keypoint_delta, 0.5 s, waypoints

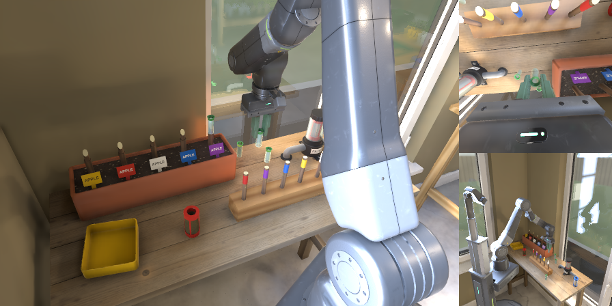R 108 519 733, 0 100 0, -92 0 -40, 20. Base. Camera 684, 3 63 77, 100 -4 0

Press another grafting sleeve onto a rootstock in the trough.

R313445454490500496508500503 B500500500
